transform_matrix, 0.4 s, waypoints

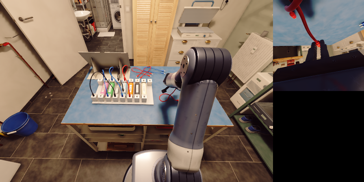R 595 -152 123, 48 -52 -71, 72 69 -1, 13. Base. Camera 20 155 692, 68 1 -74, 2 -100 0
matrix: -0.493 0.725 0.482 0.595 0.506 0.689 -0.519 -0.152 -0.708 -0.012 -0.706 0.123; gripper: 0.013
base: 0.000 0.000 0.000

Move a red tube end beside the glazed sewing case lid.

matrix: -0.491 0.724 0.484 0.634 0.505 0.690 -0.520 -0.195 -0.710 -0.011 -0.704 0.064; gripper: 0.000
